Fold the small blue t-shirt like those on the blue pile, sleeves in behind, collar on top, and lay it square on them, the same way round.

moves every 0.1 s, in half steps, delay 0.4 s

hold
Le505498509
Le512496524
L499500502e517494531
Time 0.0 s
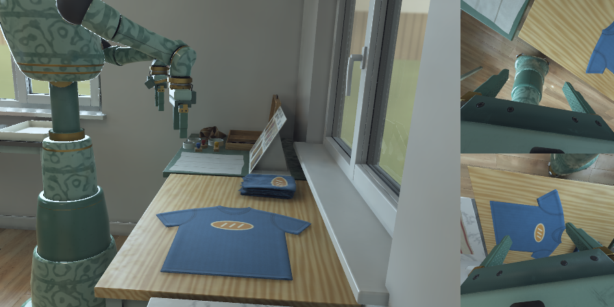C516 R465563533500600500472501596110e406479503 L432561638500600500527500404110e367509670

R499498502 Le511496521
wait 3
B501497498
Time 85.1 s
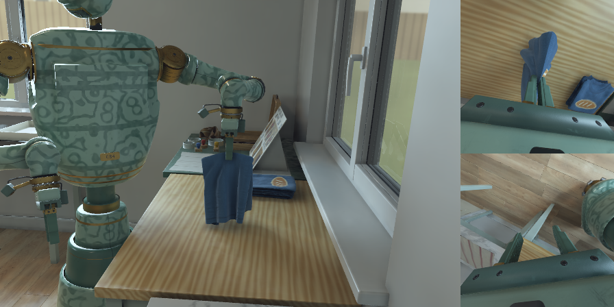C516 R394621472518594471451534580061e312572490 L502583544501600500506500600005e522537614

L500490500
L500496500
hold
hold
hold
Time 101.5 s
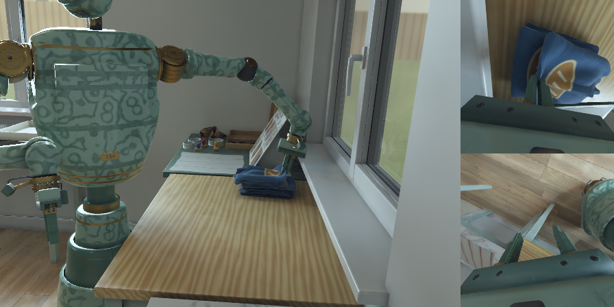C516 R394621472518594471451534580061e312572490 L559620624478598501403478510005e516520635

L511504499
L506502499501498498500
hold
hold
hold
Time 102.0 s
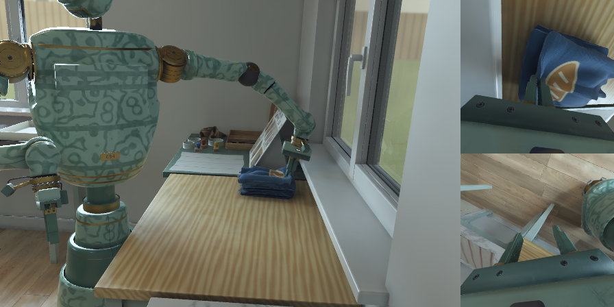C516 R394621472518594471451534580061e312572490 L564623624479598501403479510005e518525631

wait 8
L504500501
L506502502499502502500
L507504501
L506504499499500502510
L503502500500500500505
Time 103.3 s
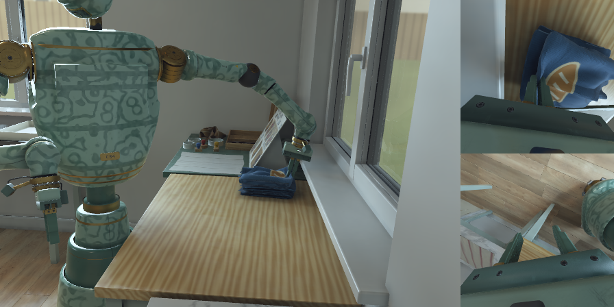C516 R394621472518594471451534580061e312572490 L564623624480598501403480510005e518525630

hold
hold
hold
hold
hold
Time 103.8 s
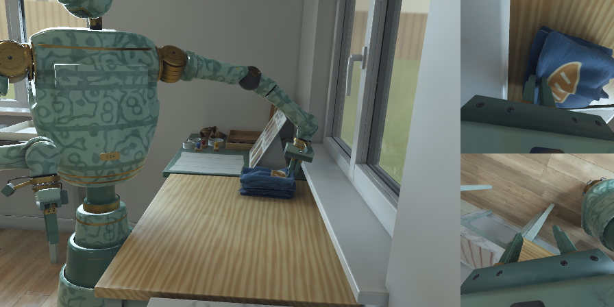C516 R394621472518594471451534580061e312572490 L566624624479598501403479511010e519528628

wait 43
L500500500500500500506
hold
hold
hold
hold
hold
hold
hold
L500498500
L503490500
L507484501
L511476499
L513472500501500496500
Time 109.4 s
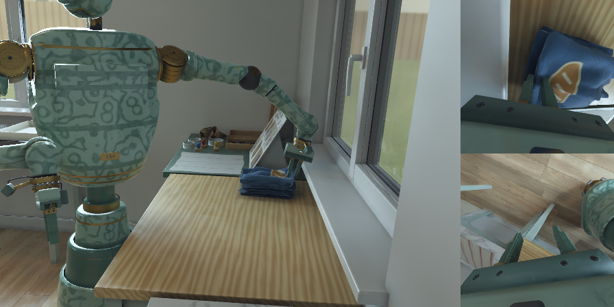C516 R394621472518594471451534580061e312572490 L566624624479598501403479511016e519528628

L511468499501500493500
L507464501499500492500
L502470501499496492500
L497476500499492494503
L494480501501490496500
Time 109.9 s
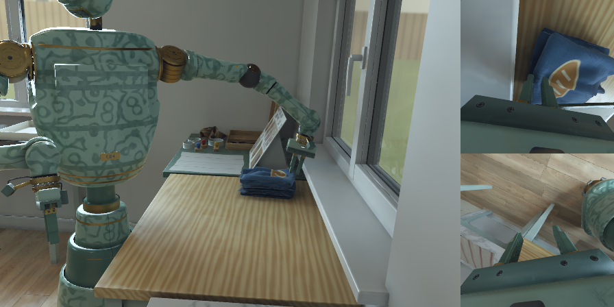C516 R394621472518594471451534580061e312572490 L568619623481598501403481511016e519526629

L493478502502490497500
L490476503502488497500
L489476501501486496503
L489476501501484496500
L486476502501484496500e481482528
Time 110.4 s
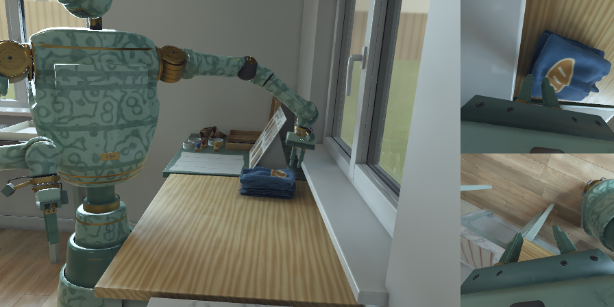C516 R394621472518594471451534580061e312572490 L568613624486599500401486506019e516519636

L486474502501482496500
L483474502501478496505
L479476504501476496500
L478476503501476496500
L476474504501474496500
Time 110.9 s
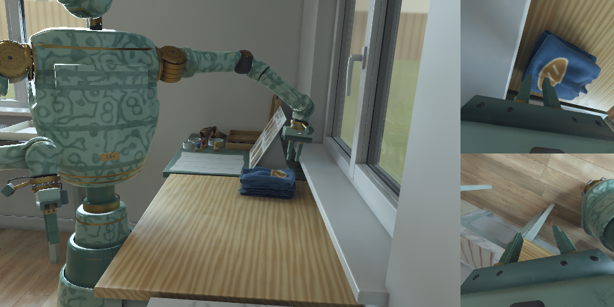C516 R394622472518594471451534580061e312572490 L565606624490600501401491492022e512513642

L474474505501472496504
L471476505501470496500
L469476504501470496500
L468476503501468496500
L466478504500466497504e471474521
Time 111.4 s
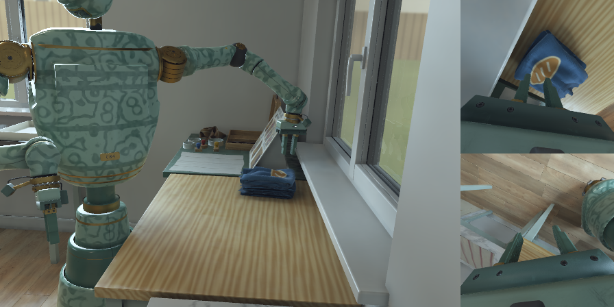C516 R394621472518594471451534580061e312572490 L560599625495600500405495470031e506507648

L466480504500466497500
L468480505500466497500
L468482505500466500500
L468482505500466500504
L469484504500468500500
